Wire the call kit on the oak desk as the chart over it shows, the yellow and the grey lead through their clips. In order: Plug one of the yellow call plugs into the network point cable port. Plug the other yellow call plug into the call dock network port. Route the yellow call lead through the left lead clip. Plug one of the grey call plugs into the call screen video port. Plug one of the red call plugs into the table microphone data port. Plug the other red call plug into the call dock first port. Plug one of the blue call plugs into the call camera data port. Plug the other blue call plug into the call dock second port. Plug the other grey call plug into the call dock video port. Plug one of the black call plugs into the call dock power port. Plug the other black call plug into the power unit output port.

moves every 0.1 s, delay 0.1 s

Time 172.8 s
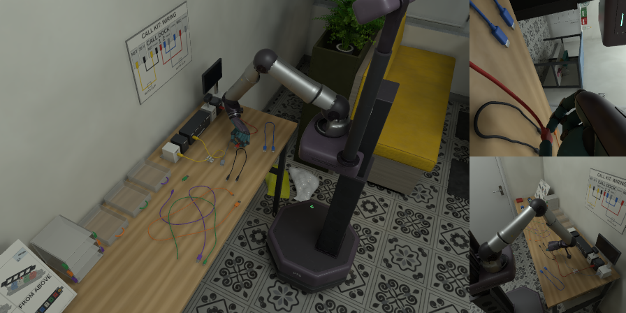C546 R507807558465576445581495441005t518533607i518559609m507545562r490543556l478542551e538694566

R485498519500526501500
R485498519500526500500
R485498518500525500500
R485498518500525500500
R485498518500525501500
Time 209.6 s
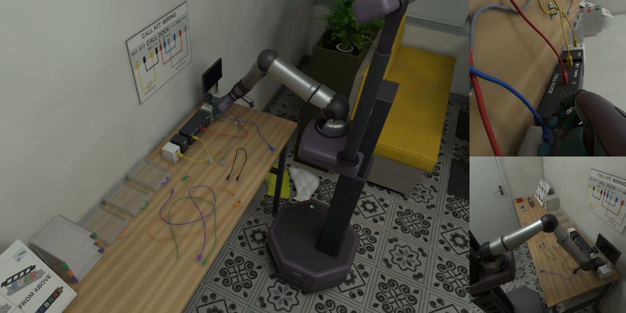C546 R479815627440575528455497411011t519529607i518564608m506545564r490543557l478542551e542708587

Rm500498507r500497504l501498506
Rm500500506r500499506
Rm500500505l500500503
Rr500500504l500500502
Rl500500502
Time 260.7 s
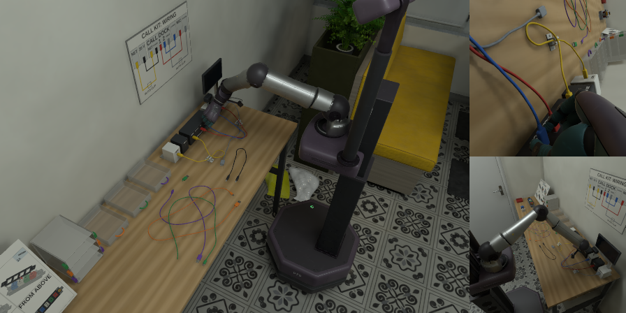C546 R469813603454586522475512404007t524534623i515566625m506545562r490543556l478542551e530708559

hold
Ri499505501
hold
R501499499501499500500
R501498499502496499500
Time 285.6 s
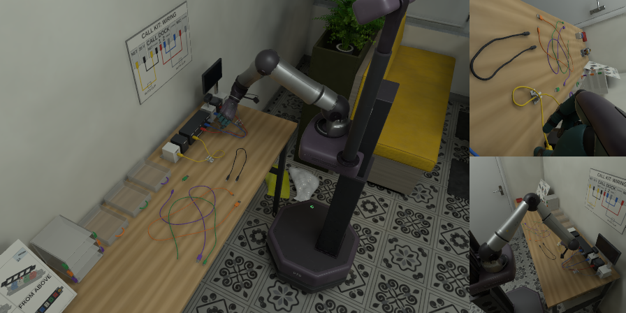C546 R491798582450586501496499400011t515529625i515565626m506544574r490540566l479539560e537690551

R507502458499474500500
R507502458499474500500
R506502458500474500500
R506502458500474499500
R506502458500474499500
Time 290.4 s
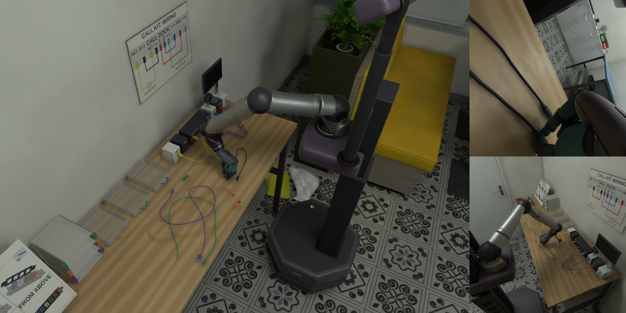C546 R498821522488591459595498468000t515536625i515559627m506544574r490540566l479539560e530710520

Rt501508497i502487495m500500498r500500498l500500498
Rt502513495i503483493m500500497r500500497
Ri503483494m500500497l500500497
Rm500500497r500500497
Rm500500497r500500497l501500498
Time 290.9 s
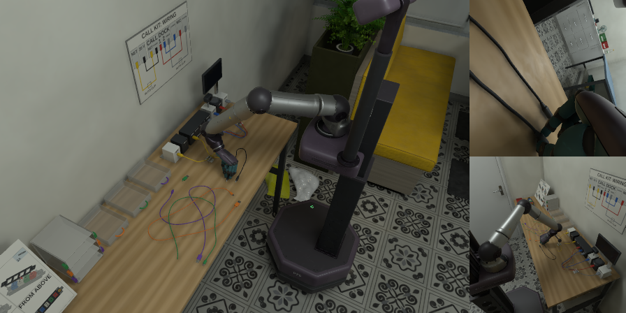C546 R498821522489590459595498468000t515537624i516558626m506544571r490540563l479540557e530710520

Rm500500497r500500497l501501498
Rm500500497r500500497l501501498
hold
Rm500500497r500501497l500500498
hold
R500501501t502515495i503481493m500500497l500500498
R501492501499500501500t503519492i505476490r499501499l500501498
R501481502497501502500t503520492i505475489m500501498
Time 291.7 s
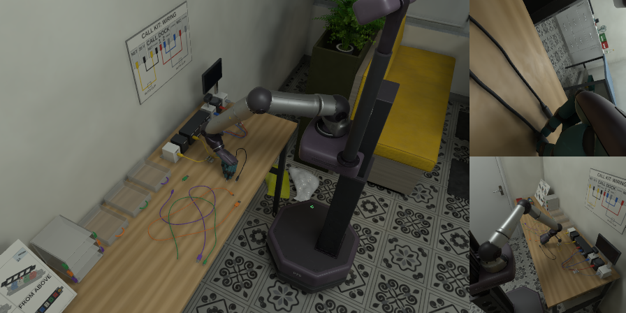C546 R498821522489590459595498468000t515537624i516558626m507544565r491541557l479540552e530710520

R502466508494504503500t503518493i504479491r499501499
R503457515493509503500t502512496i503486495m500501499r500501499l500501499e509468512
R504458525494515503500t502510497i502488496
R505465532497520502500r500501499
R505473536498523501500
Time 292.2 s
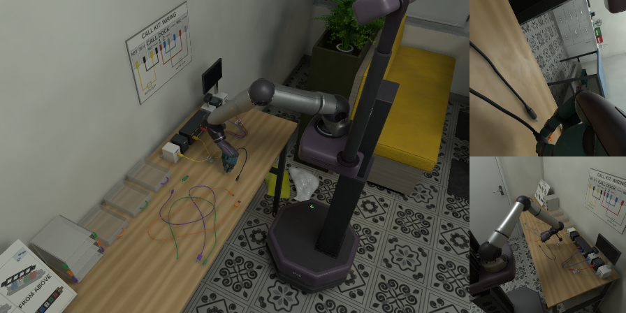C546 R498809527481587455591499459000t515536624i516557626m507545563r490542556l478542551e533699525

R505477537499525500500
R505479537499525500500
R505480537500525500500
R504482536500525500500
R502484534500525500500
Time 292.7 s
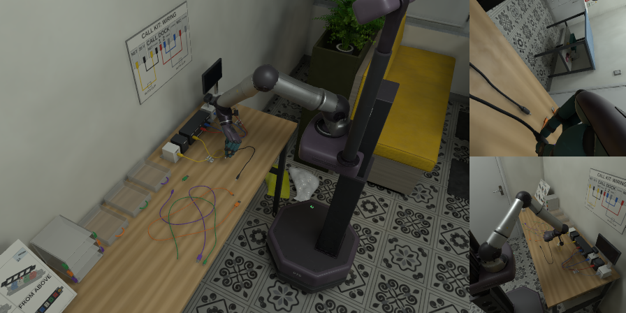C546 R499800541467587463573498431000t515536624i516557626m507545563r490543555l478542550e536691534

R500488532500526500500
R499491530500526500500
R497495527500526500500
R496497524500525500500
R494501523500525500500
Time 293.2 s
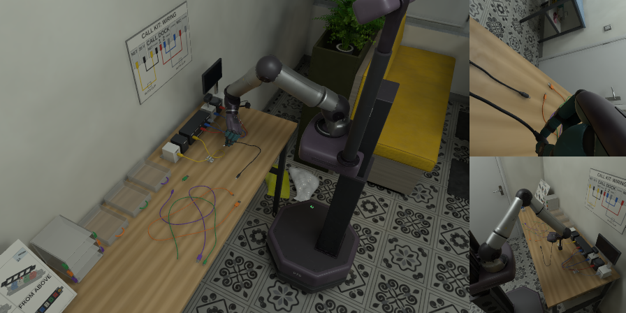C546 R498796554456587476545498411000t515536624i516557626m507545563r490543555l478542550e538686540

R493502521500525500500
R491504520500525501500
R491505518500526501500
R491506517500525501500
R491506517500526500500
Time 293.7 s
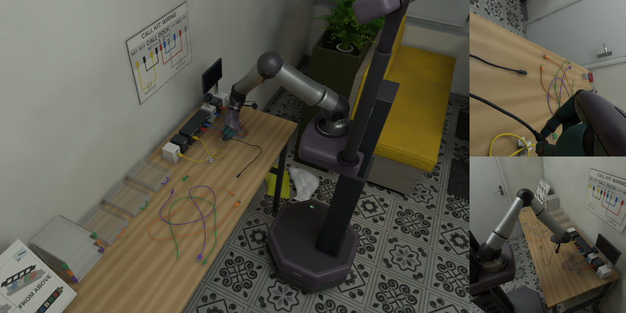C546 R494798562450587492512498401000t515536624i516557626m507545563r490543555l478542550e539685543

R490506518500525500500e499502500
R490507518500525500500
R487508519500525500500
R483511520500525500500
R475516522500523501500
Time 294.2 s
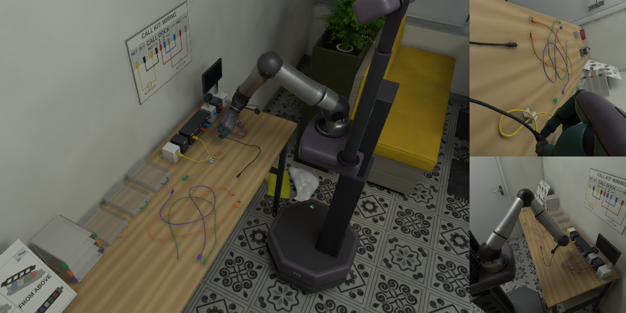C546 R489801570451587509478498402000t515536624i516557626m507545563r490543555l478542550e539686543

R468521523501520501500t502514495i502486495
R467523521501516501500t503516494i503484494
R469521518501511501500t503518493i503482493
R475517513t503520493i504480492
R481513510500503500500t503521492i504478491
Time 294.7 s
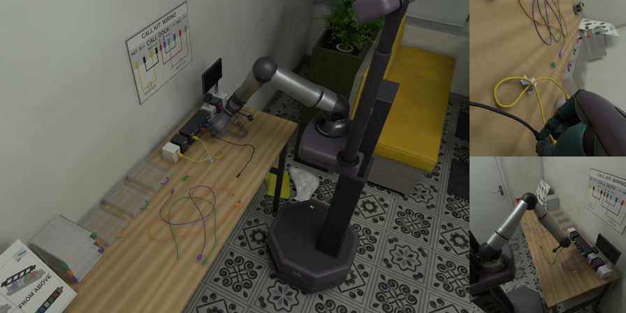C546 R477809578455587521455498410000t515537624i516557626m507545563r490543555l478542550e534695545

R488508507t503519493i502479492
Rt504511496i496485494
Rt506509498i501487496
hold
Rt503511497i502488496
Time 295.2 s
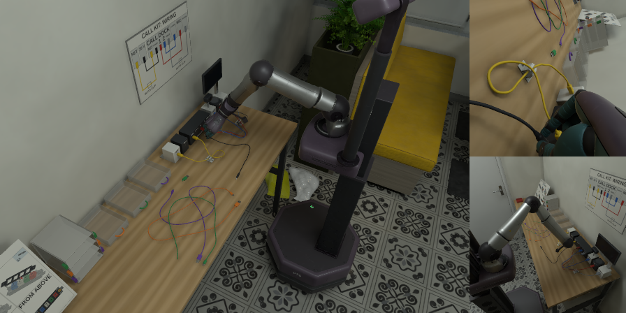C546 R473812580455587522454498411000t516536624i516557627m507545563r490543555l478542550e532697547

Rt501512496
R500499501
R494499504
R486499509499501499500
R480499512499501498500
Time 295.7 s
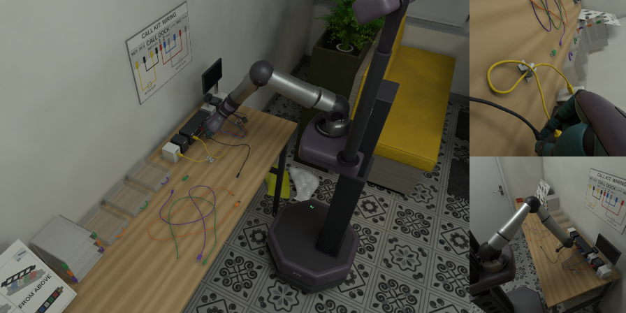C546 R472812581455587522454498411000t516536625i516557626m507545563r490543555l478542550e532698547

R478499513498501497500
R482499511
R486499509499500499500
R490498507
R492499505
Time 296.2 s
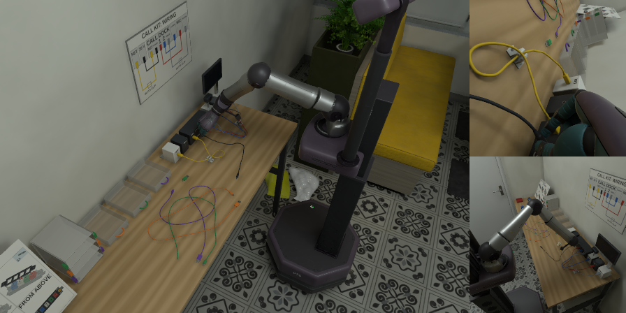C546 R464812585458588520453498412000t516536625i516557626m507545563r490543555l478542550e531702550

R494499504
R495499504
hold
R498498503t500513496i502486495
Rt500515495i503483494
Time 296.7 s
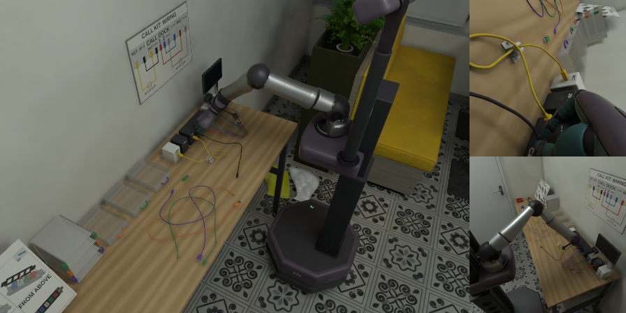C546 R462812586458588520453498411000t517537624i516557627m507545563r490543555l478542550e530704551

R499499502t500517494i503481493
Rt501519493i504479492
Rt501521491i504478490
Rt501522491i504477490
Rt501526489i505473488
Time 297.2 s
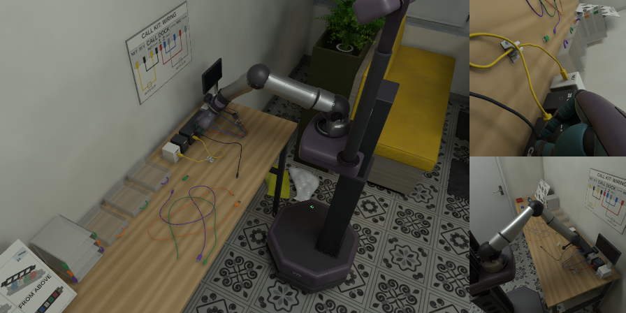C546 R462812586458588520453498412000t517537624i516557626m507545563r490543555l478542550e530704551

R499499503502497500500t502531485i506468483
R497499504504493499500t502532484i505467482
R495499505505490498500i506467482
R494499506506489498500t502531485
R493499506505490498500
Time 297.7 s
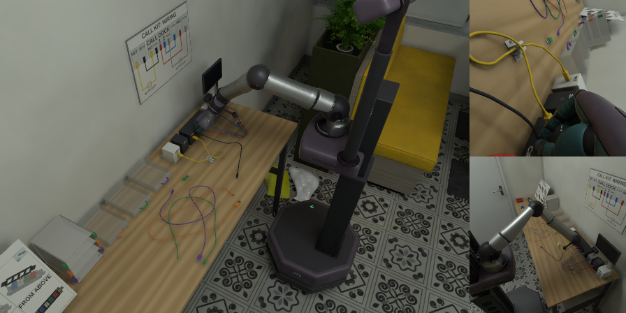C546 R461812586458588520460502408000t517538624i517557626m507545563r490543555l478542550e529705551

R493498506505491499500
R493498506
hold
R497500504501499500500
hold
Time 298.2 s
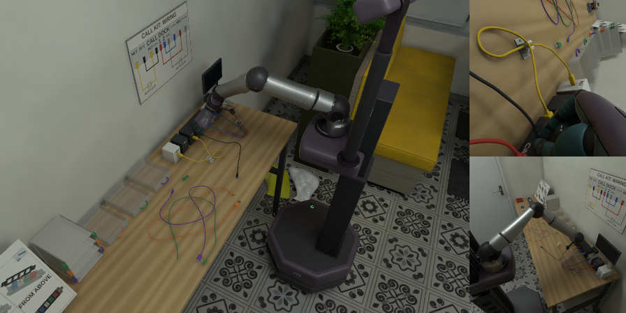C546 R460812587458588520469507405000t519538624i516557626m507545563r490543555l478542550e529707551

Rt498530485i506466482
hold
hold
R499499502499503502500
R500499500498505502500
R501499499498506502500
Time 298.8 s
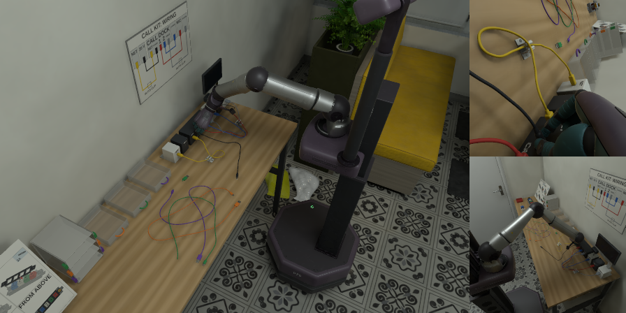C546 R460812587458588520467506406000t518538624i516557626m507545563r490543555l478542550e529707551

R501499498498506502500
R501499498
hold
hold
hold
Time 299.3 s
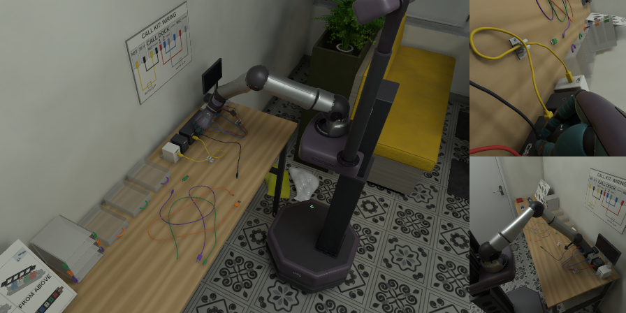C546 R460812587458588521462504408000t516537624i516557626m507545563r490543555l478542550e529705550

Rt500524490i505474488
Rt500508497i502491497
Rt500499500i500501500
Rt500497500i500503500
Rt500496500i499505500
Rt499494500i499508499m500498503r500498504l500498504
Rt498494500i499505499m500499504r500499503l501497504
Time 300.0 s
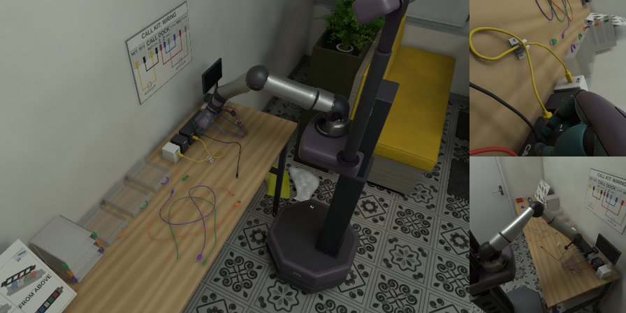C546 R460812586458588521462504408007t516532624i516562626m507545563r490542556l478542551e529705550

Rt499498500m500500506r500498507l500499504
Rm500500504r500499504l500500502
Rt500502500i500499500m500498505l500500502
Rm500498504r500500502
Rm500500505r500500502l500500502
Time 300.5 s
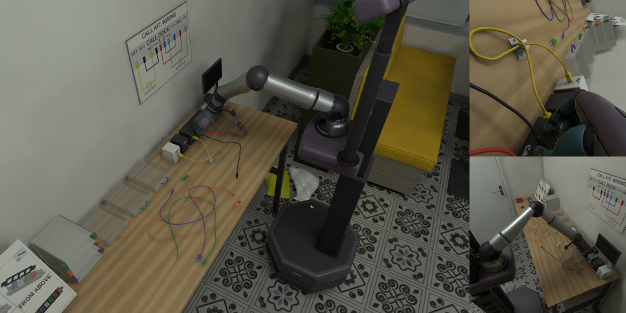C546 R460812586458588521462504408008t515530624i515564625m507542571r490540563l478540556e529705550

Rm500500502r500500502
Rm499501501r500500502l500500502
Rm499501501r500500502
R502498500t500499500i500501500
R504489499l501500501
R508479497
R516470493499502501500t500499500e510474487
